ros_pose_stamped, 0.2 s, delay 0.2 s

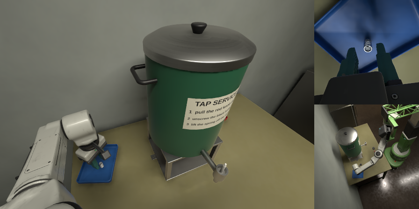R 883 285 52, 0 0 -100, 72 -70 0, 32. Base. Head -20 40. Camera 522 166 606, 72 -26 -64, -34 -94 0
pose: {position: {x: 0.8829, y: 0.2854, z: 0.0521}, orientation: {x: 0.921, y: 0.389, z: 0.000, w: 0.001}}
gripper: {position: 0.0318}
base: {forward: 0.0000, left: 0.0000, turn_left: 0.000}
head: {pan: -0.350, tilt: 0.700}

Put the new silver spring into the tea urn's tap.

pose: {position: {x: 0.8850, y: 0.2849, z: 0.0309}, orientation: {x: 0.921, y: 0.389, z: 0.001, w: 0.000}}
